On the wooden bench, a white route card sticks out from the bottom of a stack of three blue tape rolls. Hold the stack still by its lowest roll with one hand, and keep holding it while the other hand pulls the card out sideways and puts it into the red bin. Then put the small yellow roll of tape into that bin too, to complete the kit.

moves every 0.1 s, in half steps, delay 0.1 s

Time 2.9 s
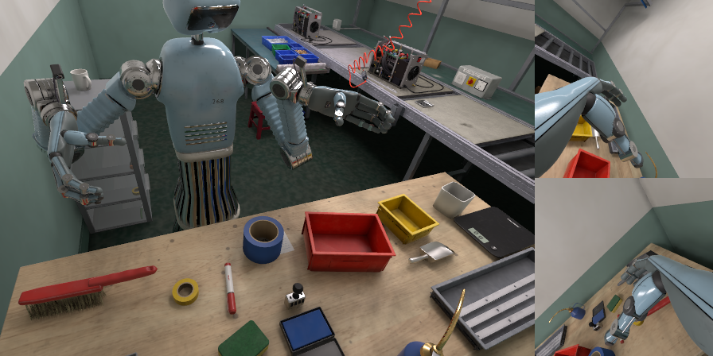C538 R426594370597525503496527404108t516523626i525655627m507655627r489656622l472656603e353634439 L567579411516516403402497483108t516477626i525345627m507345627r489344622l472344603e538643465

hold
R500494500 L500494500e480502490
R499482501e492476506 L499480501e443500476
R499466501e485456511 L499466501e420488469
R497454503e485444508 L497454503e414472467
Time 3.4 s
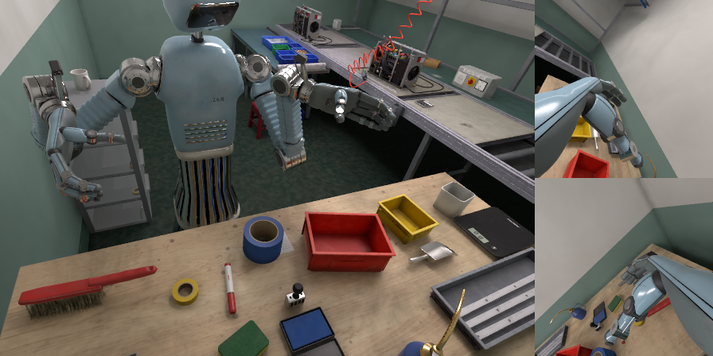C538 R426590370597525503496527404108t516523626i525655627m507655627r489656622l472656603e351629440 L567575411516516403401497483108t516477626i525345627m507345627r489344622l472344603e528641460

R500446503e487440502 L499446501e418456462
R501450501e490444502 L500450500e432454471
R501456499e493450505 L501456499e442456484
R500458500e495454506 L501460501e446458489
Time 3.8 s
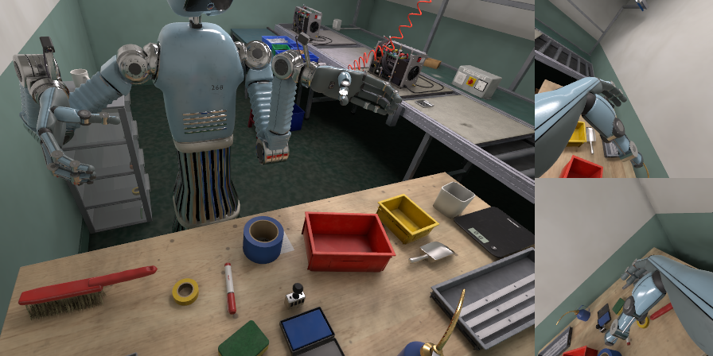C538 R426579370597525503496527404108t516523626i525655627m507655627r489656622l472656603e349616440 L567564411516516403401497483108t516477626i525345627m507345627r489344622l472344603e513631454

R500458500e495454506 L500460500e446454489
R500460500e493452505 L500458500e441450485
R500464500e493456507 L500464500e436450488
R500476500e497466513 L500478500e435460498
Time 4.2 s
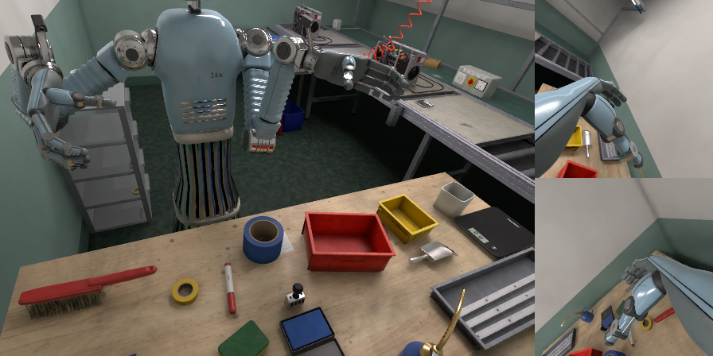C538 R426570370597525503496527404108t516523626i525655627m507655627r489656622l472656603e348606442 L567555411516516403401497483108t516477626i525345627m507345627r489344622l472344603e500620451

Re496484510 Le448476499
R501500501
hold
L501498499
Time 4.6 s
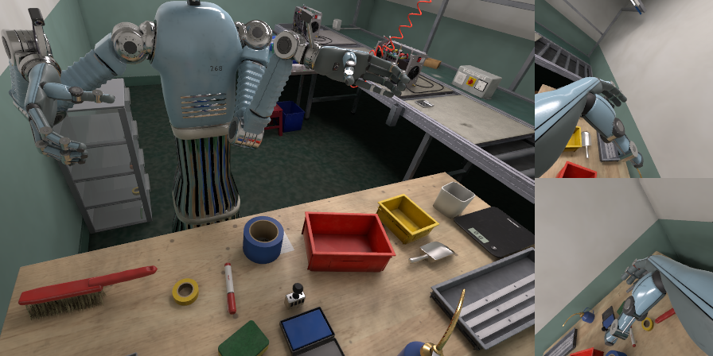C538 R426569370597525503496527404108t516523626i525655627m507655627r489656622l472656603e348604443 L567554411517516403402497483108t516477626i525345627m507345627r489344622l472344603e493617451

hold
hold
Lr500504501
Lr499534504l501515510
Li501500500r500574486l505556515
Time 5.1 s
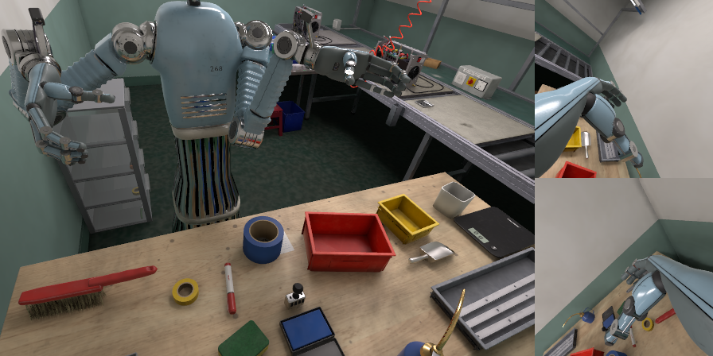C538 R426569370597525503496527404108t516523626i525655627m507655627r489656622l472656603e348604443 L567554410517516403402497483108t516477626i525345627m507345627r489348623l472345604e494617451

Lr501579459l508586489
Lr501550454l506570454
Lr501517471l502534451
Lr501504486l500507472
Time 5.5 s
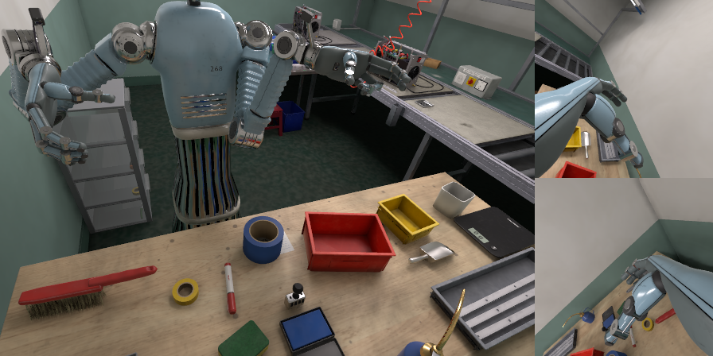C538 R426569370597525503496527404108t516523626i525655627m507655627r489656622l472656603e348604443 L567554410517516403402497483108t516478627i526345627m507345627r489435582l479438582e494617451

Lt500501499l501501490
Lt500500499r501500496l501499495
Lt511501500i500485493m500513502r500502492l502501493
Lm500516503l501501494
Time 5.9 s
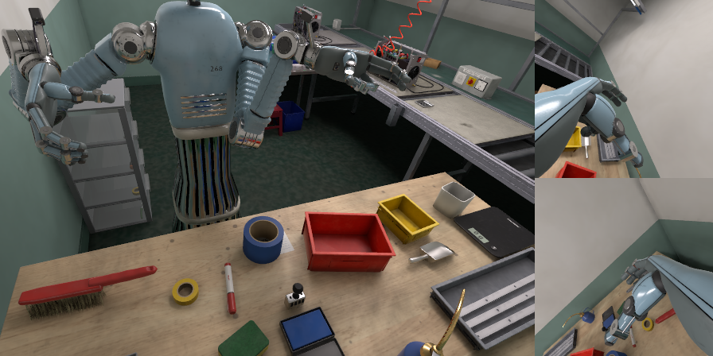C538 R426569370597525503496527404108t516523626i525655627m507655627r489656622l472656603e348604443 L567554410517516403402497483108t517476626i526344627m507345627r490437573l479439564e494617451

Lt511502499i500485491m501516502r500503494l501502495
Lt511501499i501487491m501515501r500503495l501502497
Lt511501499m499515500
Lt511502498i501493495m497515499
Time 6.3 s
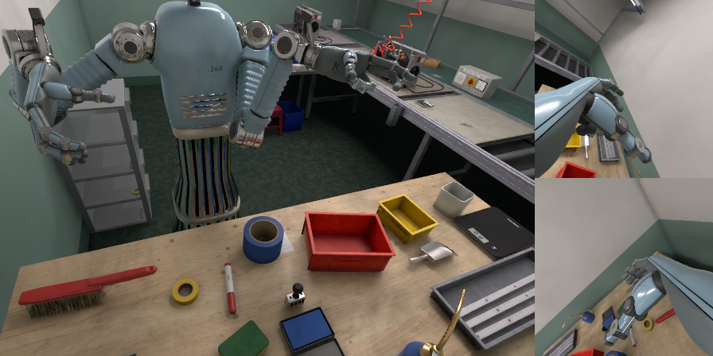C538 R426569370597525503496527404108t516523626i525655627m507655627r489656622l472656603e348604443 L567554410517516403402497483108t533478626i526322615m507368630r491441565l479442557e494617451

Lt511501498i500496498m498515499
Lt511501498m499514498l501500500
Lt511501497m500514497
Lt510500496m500514496
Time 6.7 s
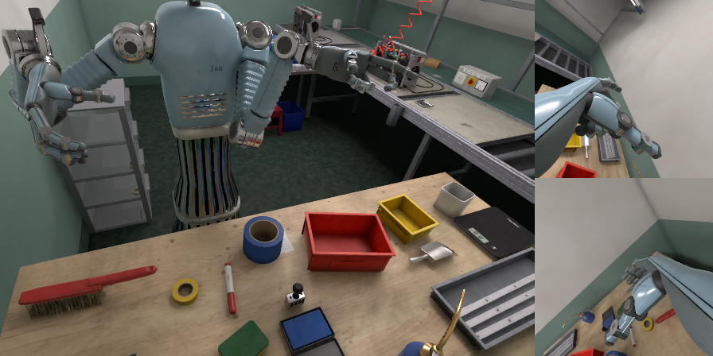C538 R426569370597525503496527404108t516523626i525655627m507655627r489656622l472656603e348604443 L567554410517516403402497483108t548479624i527317612m505388628r491442564l479442556e494617451

Lt510501496m500513496
Lt510500496m500513495
Lt510501496m500512494
Rt501508502i501515492m499512496r498512495l496504496 Lt508500497m501512494
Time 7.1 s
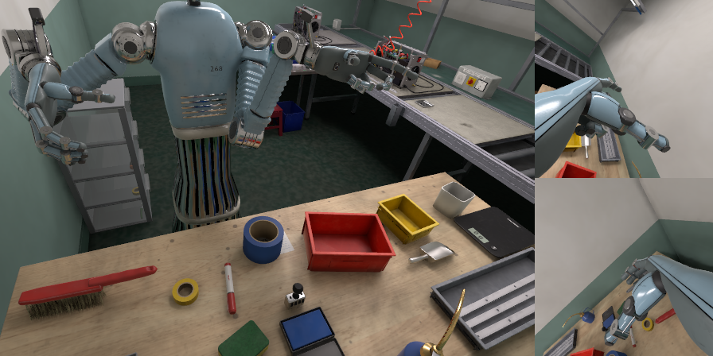C538 R426569370597525503496527404108t516523626i525655627m507655627r489656622l472656603e348604443 L567554410517516403402497483102t561480618i527317612m505405622r491442564l479442556e494617451

Rm499515494r496515493l494504497 Lm501511493
Ri501514492m499514495r496514492l493503497 Lt502499499m500511493
Ri501508496m500509497r497514491l495504496 Lt501501499m500510492
Ri500506497m500506499l497504496 Lt500500499m500509492
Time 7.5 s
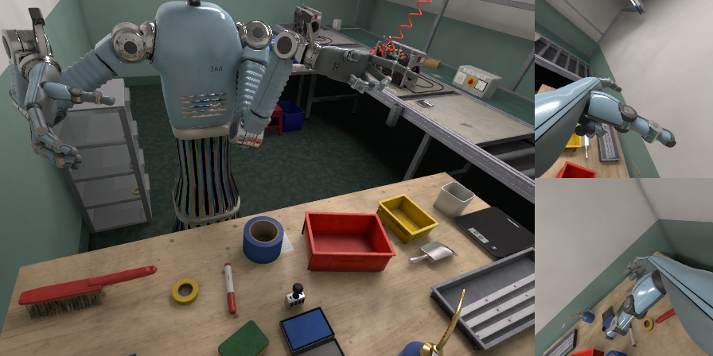C538 R426569370597525503496527404108t517530628i526672619m506671622r485672614l465659600e348604443 L567554410517516403402497483095t568479616i527317612m506420613r491442564l479442556e494617451

Ri500505498m500506499r499508495l498505495 Lm500509492
Rt500498500m500505499r499506497l499504495 Lm500508491
Rt500495499m500505499r499505498l499504495 Lm500507491
Rt500496499m500505499r499505498l499504495 Lm500507491
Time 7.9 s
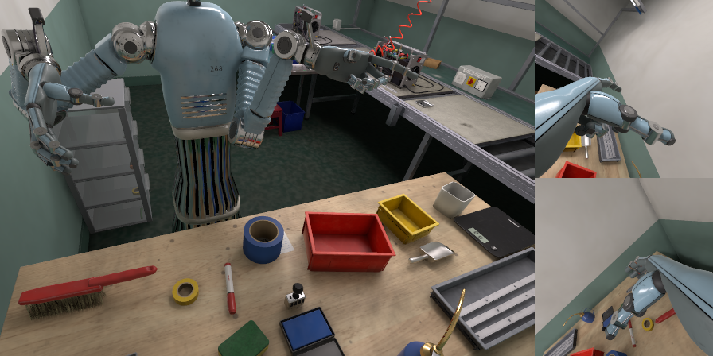C538 R426569370597525503496527404108t517530629i526678616m506679620r483684608l463664595e348604443 L567554410517516403402497483088t568478616i527317612m505432601r491442564l479442556e494617451

Rt500500499m500505499r500505497l498504496 Lm500506491
Rt499500500m500505499r500505497l498503495 Lm500505490
Rt500499500m500505498r500505496l498503495 Lm500505490
Rt500498499m500505498r499505496l498504493 Lm501504490
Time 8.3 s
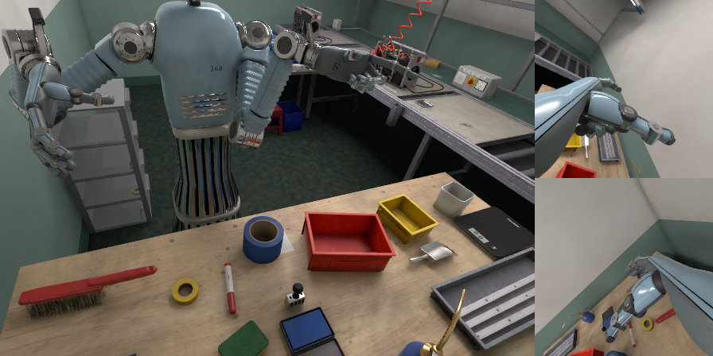C538 R426569370597525503496527404108t516527628i526678616m506686619r483691604l461667590e348604443 L567554410517516403402497483084t568478616i527317612m505439589r491442564l479442556e494617451

R503504500t500499500m500505498r499504496l498506491 L499496499500502497500m501503490
R510512495499498501500m500505498r500504497l497506490 L497488495502506491500m500501492e517506505
R515520492499496504500t500499500m500505498r500504497l498505492 L494482489505508486500m500499494e536512511
R518524489498496506500t500501500m500505498r500503497 L491480484506510481500m500498495e551518518
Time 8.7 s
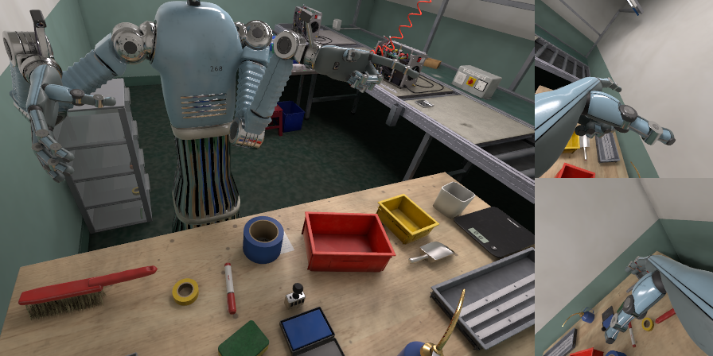C538 R427571369597526504497527404108t516526628i526678616m506693616r482697599l458675579e348605443 L566552410515517402401502485082t568478616i527317612m506442577r491442564l479442556e497618452

R521528489498494506500t500502500r500504496 L485478478507514477500m500498496e561520525
R526534489496494507500t500501500m500501499r500504496 L479478476510516474500m500497496e565518529
R532540488496494507500t500499500r500503497 L474482472511518472500m500497496e567516533
R535544488495492509500 L471490472513520474500e569514537
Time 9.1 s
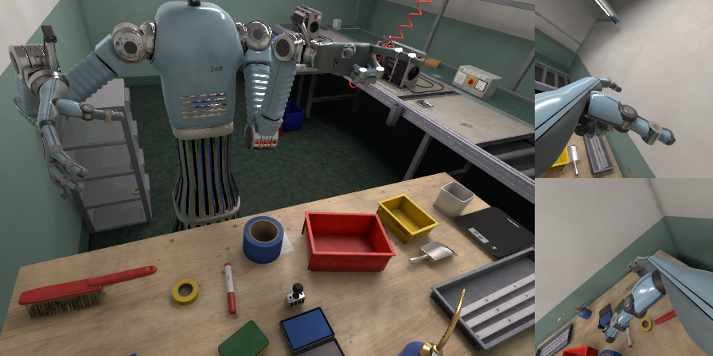C538 R432578367595531508500524403108t517527627i526678616m506696614r482702594l458677576e351607442 L562548404508521403402521496084t568478616i527317612m506439571r491442564l479442556e511622458

R538546491494490510500 L469496472514520472500e567510539
R539548492494490510500t500501500 L467502474515520474500e566506540
R542550495495490509500 L466510472517520475500e557504538
R544548499494490510500 L464516471518520476500e540504533
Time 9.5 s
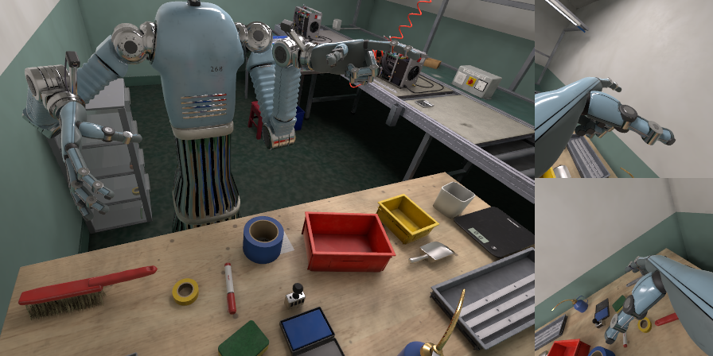C538 R441589365592538514506520402108t516526627i526678616m506696614r482702593l458677576e354611440 L554548398500531405409539513084t568478616i527317612m506437569r491442564l479442556e525623466

R543548500494490510500t500499500 L464524474520520478500e527504530
R544548502494490510500 L463528475520520478500e524504530
R546546506492490509500 L463536478521520479500
R546546509491488510500t500501500 L466542481523520480500
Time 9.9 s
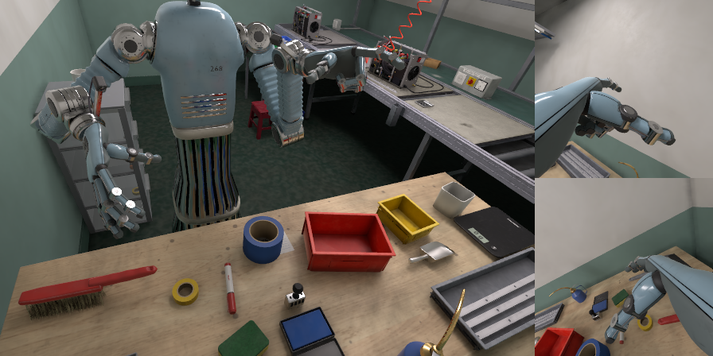C538 R451600365587546519513516402108t516526628i526678616m506696614r482702593l458677576e359614439 L546555392493546412421551533084t568478616i527317612m506437569r491442564l479442556e531624472

R545546510492488512500 L466548484523520480500
R545544513492488509500t500501500 L465554485523520483500
R545542516492486509500t500499500 L467560489525518484500
R546542517491486510500 L471564493527518484500
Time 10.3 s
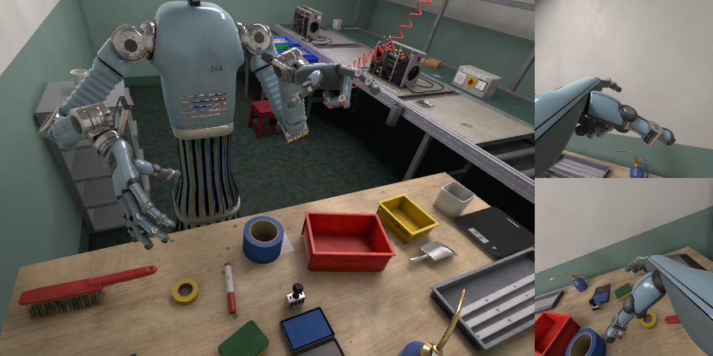C538 R461611368581553524522511403108t517526627i526678616m506696614r482702593l458677576e363617438 L538567389489562423434554553084t568478616i527317612m506437569r491442564l479442556e535626479

R547540523491486510500 L473568497527520484500e529498537
R546538527489486509500t500501500 L475572502528518487500e528498538
R544538529488486508500 L475576507529518488500
R546538530488484508500t500501500 L478578513529518488500
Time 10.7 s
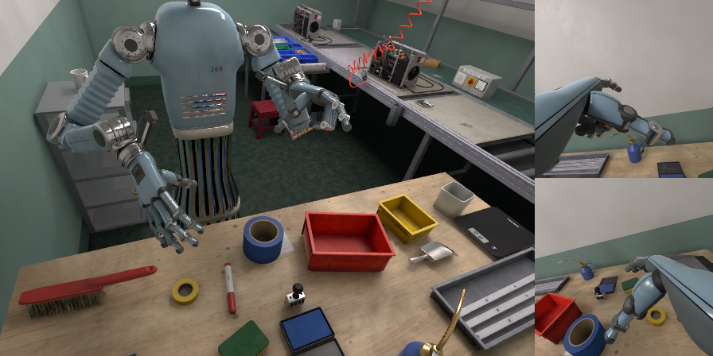C538 R471620373574561528532505405108t516526627i526678616m506696614r482702593l458677576e368620438 L532583389488578439449547572084t568478616i527317612m506437569r491442564l479442556e540625488

R544538531489484509500t500499500 L480580517531516490500
R546536530489484509500 L483584522532516491500
R544540529489486509500 L486584531531516493500
R543542524491488508500t500501500 L491584537532516494500
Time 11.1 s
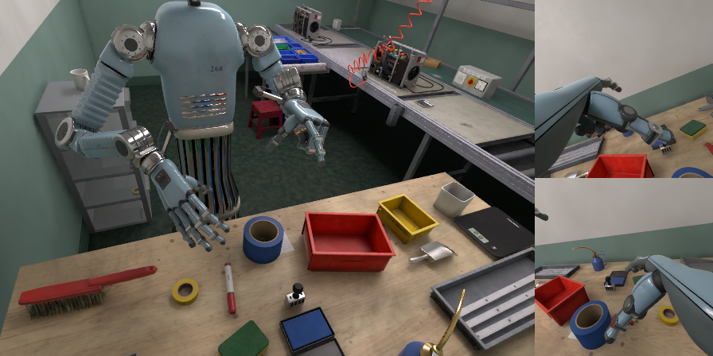C538 R480629380566569531543499410108t516526628i526678616m506696614r482702593l458677576e373623437 L527602394488591461462532587084t568478616i527317612m506437569r491442564l479442556e543625497

R542544522492490506500t500502500 L493582544532514494500
R542546516493492505500t500501500 L495582551534514495500
R537548509495494503500t500499500 L495582554534512498500
R533548505497496503500 L499584552532512497500
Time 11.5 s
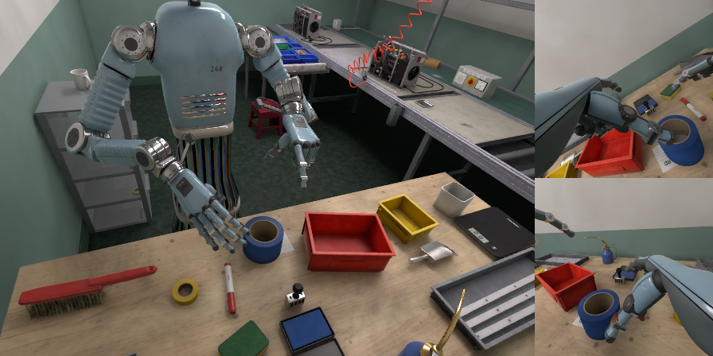C538 R490640384560573531550496413108t517527628i526678616m506696614r482702593l458677576e379627438 L526621406489598485473511596084t568478616i527317612m506437569r491442564l479442556e546624507

R529544504 L501588541530510497500
R526540501t500501500 L503594527524508497500
R523538499500500500500 L505592510517506499500
R521534497t500501500 L507586493508504500500
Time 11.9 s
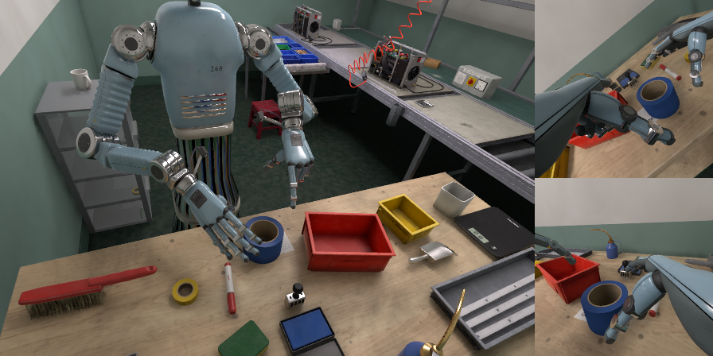C538 R496649384559574532551496414108t516526628i526678616m506696614r482702593l458677576e384630439 L526642415491599506480492598084t568478616i527317612m506437569r491442564l479442556e546624515

R517528496t500499500 L506572484503502500500
R514524499 L507560483
R511520499 L506548484
R510518498t500501500 L505536486
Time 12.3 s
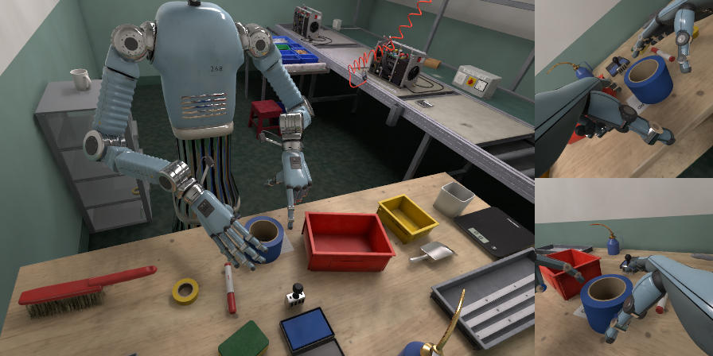C538 R500656384559574532551496414108t516526628i526678616m506696614r482702593l458677576e388631439 L528657412491599509481489598084t568478616i527317612m506437569r491442564l479442556e543627515

R507512498 L502522491
hold
Rt500499500 L500500500
hold
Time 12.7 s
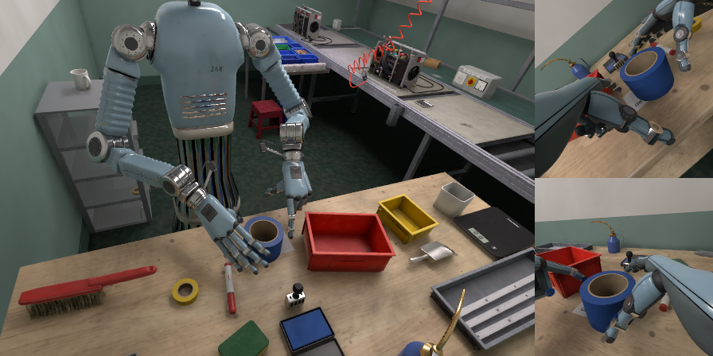C538 R501658384559574532551496414108t517527628i526678616m506696614r482702593l458677576e389631440 L528661410491599509481490598084t568478616i527317612m506437569r491442564l479442556e542627515

L500500500
R503504500t500504501l500500499
R507514501
R510522501l500499500
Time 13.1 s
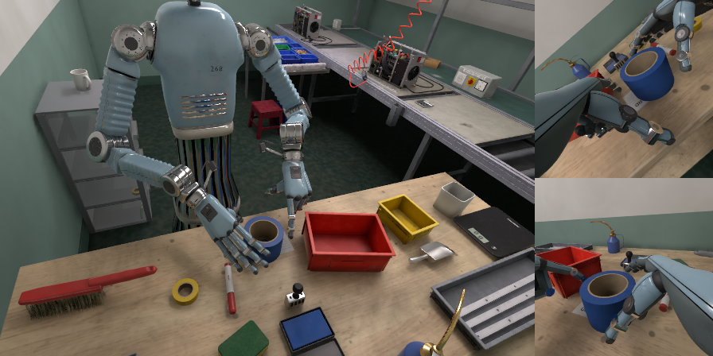C538 R501659384559574532551496414108t516528628i526678616m506696614r482702593l458676576e390632440 L528661410491599509481490598084t568478616i527317612m506437569r491442564l479442556e542627515

R510524501t501502501l500500501
R508524499l500500501
R506522500t500502500
R503520500499500501500
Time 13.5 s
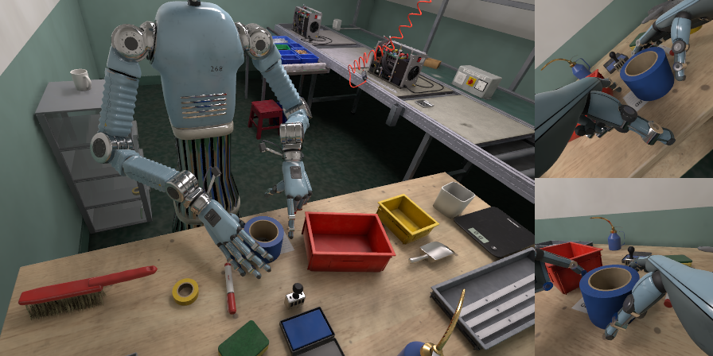C538 R503664384559574532551496414108t517531629i526678616m506696614r482702593l458676576e392632440 L528661410491599509481490598084t568478616i527317612m506437569r491442564l479442556e542627515

R500516500t500501500
R500514500t500497499
R500512500
R500508500
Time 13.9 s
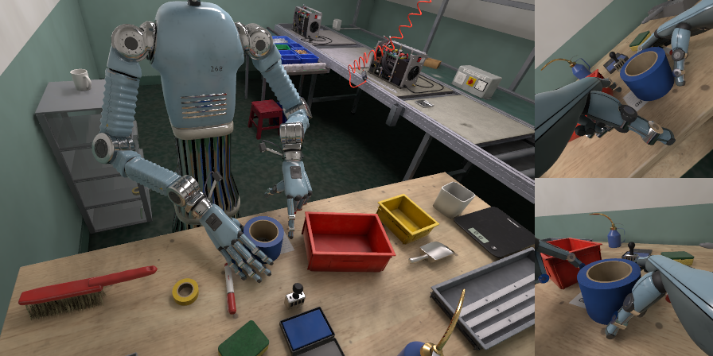C538 R504668383559575531551496414108t517530628i526678616m506696614r482702593l458676576e393633440 L528661410491599509481490598084t568478616i527317612m506437569r491442564l479442556e542627515

Rt500498500
Rt500498500
Rt500499500
Rt500503501
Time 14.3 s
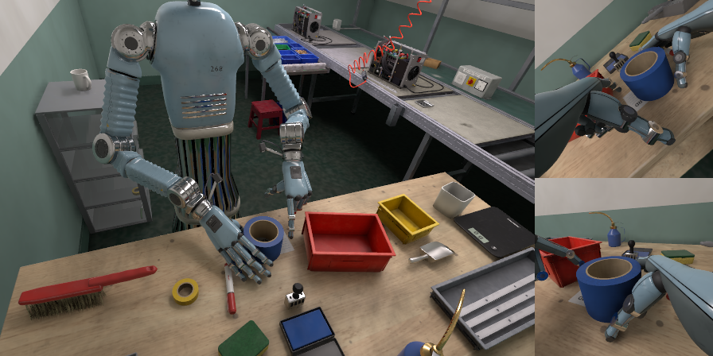C538 R504669383559575531551496414108t517530629i526678616m506696614r482702593l458676576e393633440 L528661410491599509481490598084t568478616i527317612m506437569r491442564l479442556e542627515

R500502500t500503501
R500504500t500503501
Rt500504501
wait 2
R500504500499500499500t500504501
Rt500504501
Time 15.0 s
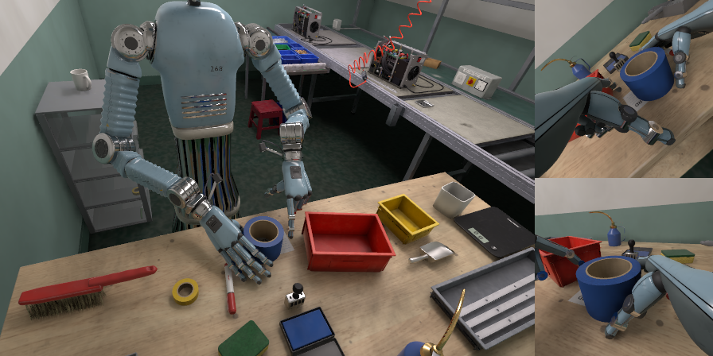C538 R504669383559575532552496414108t518532629i526678616m506696614r482702593l458676576e393633440 L528661410491599509481490598084t568478616i527317612m506437569r491442564l479442556e542627515

hold
Rt500504501
R501502501
R500500500t499504500
R500500500t499503500
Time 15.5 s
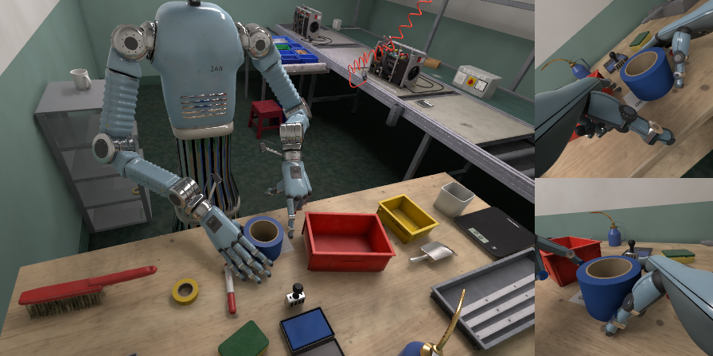C538 R504669384559574532552496414108t519535630i526678616m506696614r482702593l458676576e393633440 L528661410491599509481490598084t568478616i527317612m506437569r491442564l479442556e542627515

Rt499500500
Rt499492499
Rt499491498
hold
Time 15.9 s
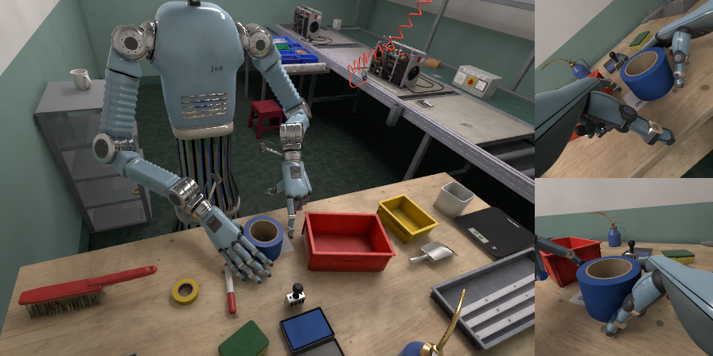C538 R504669383559574531552495414108t518530629i526678616m506696614r482702593l458676576e393633440 L528661410491599509481490598084t568478616i527317612m506437569r491442564l479442556e542627515

Rt499499500
Rt499499500
Rt500502500i500493505
Ri501493505
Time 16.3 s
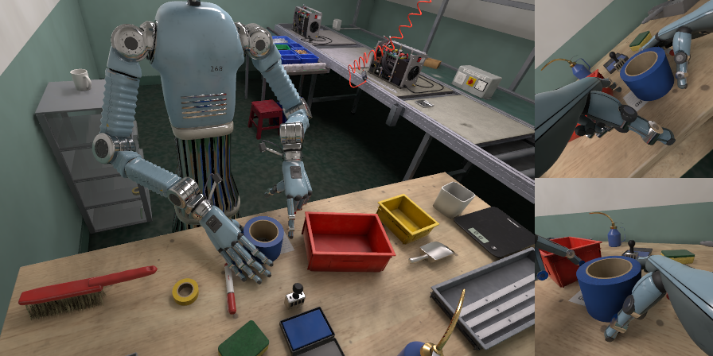C538 R504669383559574531552495414108t517528628i526676617m506696614r482702593l458676576e393633440 L528661410491599509481490598084t568478616i527317612m506437569r491442564l479442556e542627515

Ri501493505
Ri500493504
Rt500502500i499493504
Ri499493504
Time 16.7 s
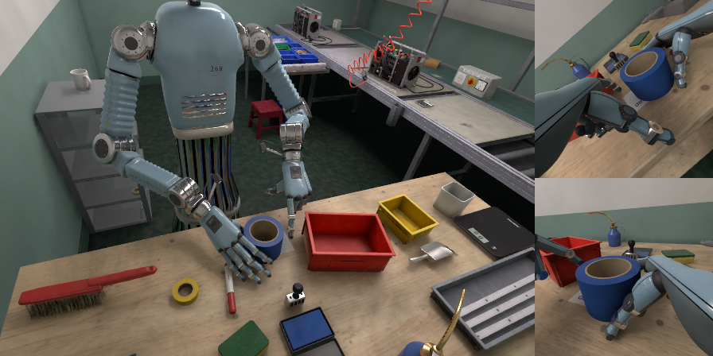C538 R504669383559574531552495414108t517530628i527666624m506696614r482702593l458676576e393633441 L528661410491599509481490598084t568478616i527317612m506437569r491442564l479442556e542627515

Ri499493504
Rt500502499i499493503
Ri500493503
Ri500494503
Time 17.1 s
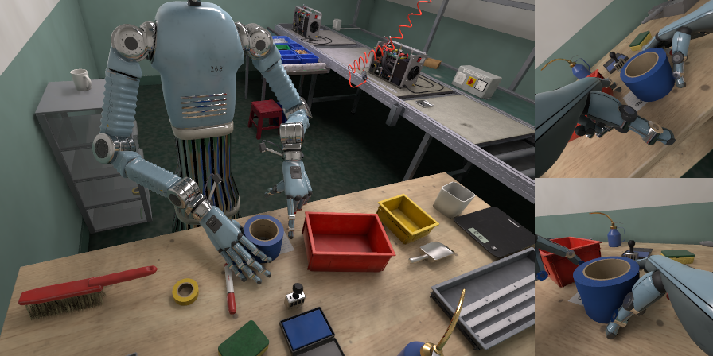C538 R504669383559574531551495414108t517532627i526659627m506696614r482702593l458676576e393633441 L528661410491599509481490598084t568478616i527317612m506437569r491442564l479442556e542627515

Rt500502499i500494502
hold
Rt500504500
Rt501506501
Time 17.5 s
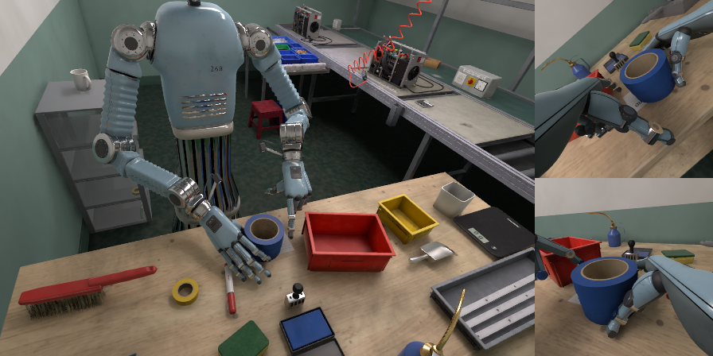C538 R504669383559574531551495414108t517533626i526657628m506696614r482702593l458676576e393633441 L528661410491599509481490598084t568478616i527317612m506437569r491442564l479442556e542627515

Rt501506501
Rt501506501
Rt501506501
L499506499500498500500
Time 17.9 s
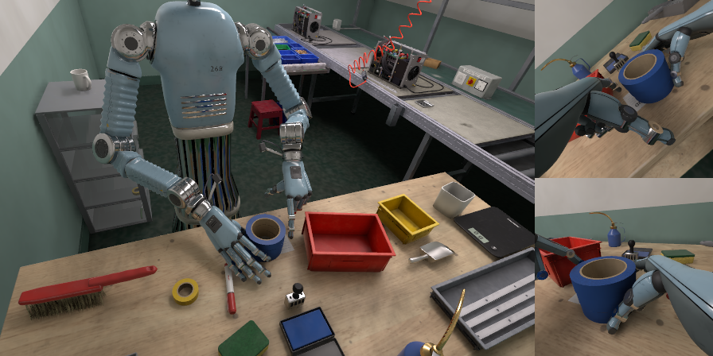C538 R504669383559574531551495414108t518538627i526657628m506696614r482702593l458676576e393633441 L528661410491599509481490598084t568478616i527317612m506437569r491442564l479442556e542627515

L496516496500496500500
L493524493500496500500
L494528495501496499500
R500496500 L494528498
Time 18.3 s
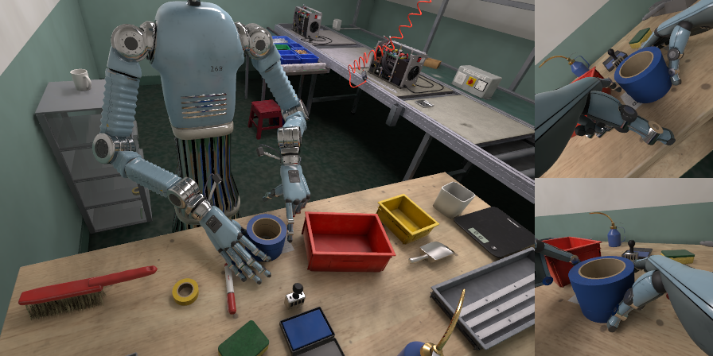C538 R504669383559574531551495414108t518540628i526657628m506696614r482702593l458676576e393633441 L527666409491599509478489597084t568478616i527317612m506437569r491442564l479442556e539630515

R500494500 L496526499500498500500
R500494500 L500522500
Rt500499500 L500520500
Rt500499500i500498501 L500516500
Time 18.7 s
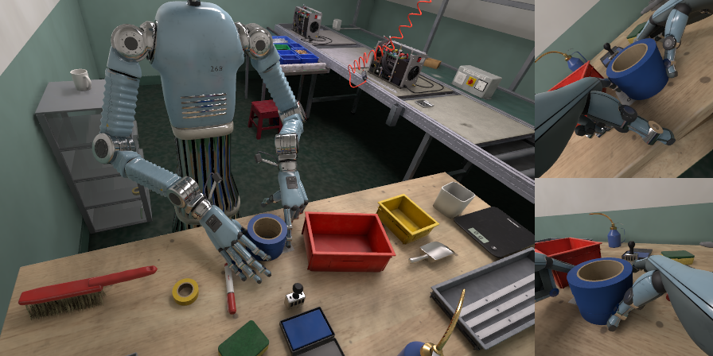C538 R504668383559574531551495414108t519541628i526655629m506696614r482702593l458676576e393633440 L527671408491599509477489597085t568478616i527317612m506437569r491442564l479442556e537631515

Ri500497501 L499514501
Ri500497501 L499514504i501501501
Ri500497501 L499510507503498500500i501503502
Ri500497501 L499508507i501505504
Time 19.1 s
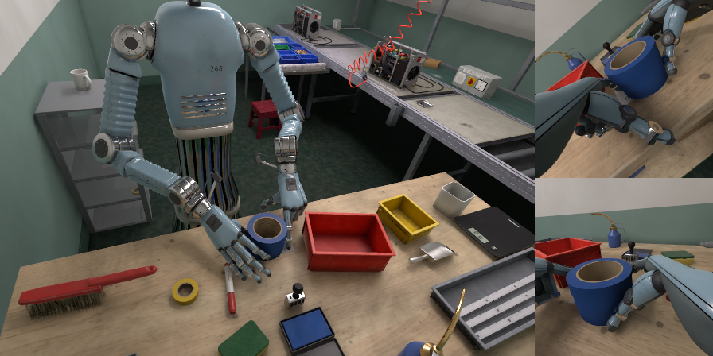C538 R504668383559574531551495414108t518540628i526653629m506696614r482702593l458676576e393633440 L527672409492599507477492597085t568478616i527315610m506437569r491442564l479442556e535631517

Rt500502500i500496501 Li500507506
Rt500503500 Li499509508
R500500500t501504500 L500500500500500500500i499511509
Rt501504500 Li498512510
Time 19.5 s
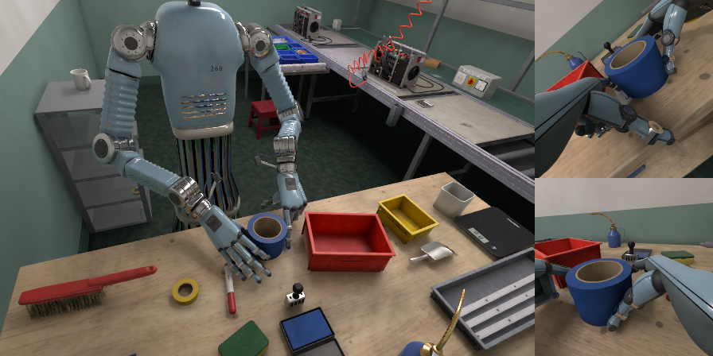C538 R504668383559574531551495414108t519541628i526652629m506696614r482702593l458676576e393633440 L527672409492600505476493597084t568478616i527318613m506437569r491442564l479442556e535631517

Rt500502500
Rt500499500 Li498505504
Li499501501
Rt500495500i500507497 Li499497498
Rt499495500 Li500494495
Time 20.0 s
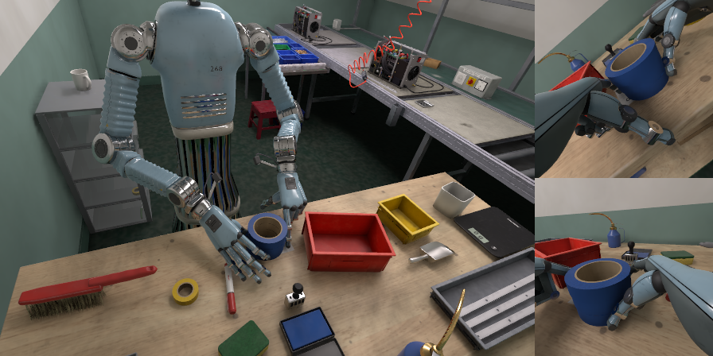C538 R504668383559574531551495414108t519541628i526653629m506696614r482702593l458676576e393633440 L527672409492600504477494597083t568478616i526319614m506437569r491442564l479442556e535631517

Rt499494500i500507497 Li501493493
Rt499493499i500507497 Li502495494
Rt499492499i500507497 Li502499498
Rt499492498i500507496 Li501503502
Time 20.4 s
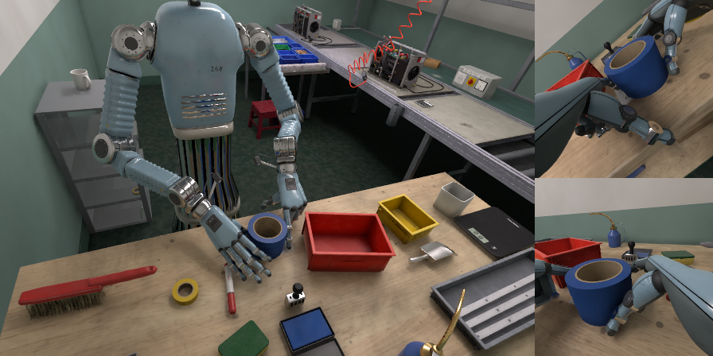C538 R504668383559574531552495414108t518532627i526663625m506696614r482702593l458676576e393633440 L527672409492599506477492597087t568478616i528313607m506437569r491442564l479442556e535631517

Rt499492498i500507496 Li499504504
Rt499492498i500507496 Li499504505
Rt499492498i500507496 Li498506507
Rt499492498i501506496 Li498507508
